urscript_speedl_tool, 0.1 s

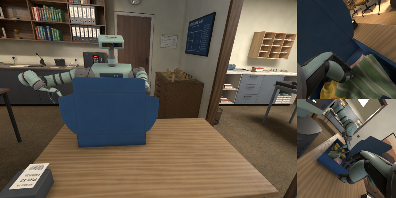R -552 353 830, 26 96 -1, 96 -26 -4, 23, tips 13 21 104, 18 57 106, 4 57 105. L -299 445 833, 0 100 2, -14 -2 99, 0, tips 12 -27 105, 18 -39 105, 3 -41 105. Base. Camera 566, 2 35 94, 100 -5 0

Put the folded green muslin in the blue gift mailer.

speedl(in_tool([0.000, 0.000, 0.000, 0.00, 0.00, 0.00]), a=5) # right
rq_move(183) # right
set_thumb([0.000, 0.000, 0.000]) # right
set_index([0.000, 0.000, 0.000]) # right
set_middle([0.000, 0.000, 0.000]) # right
speedl(in_tool([0.005, -0.075, 0.064, -0.12, 0.02, 0.00]), a=5) # left
rq_move(255) # left
set_thumb([0.000, 0.000, 0.000]) # left
set_index([0.000, 0.000, 0.000]) # left
set_middle([0.000, 0.000, 0.000]) # left
set_base([0.000, 0.000, 0.00])
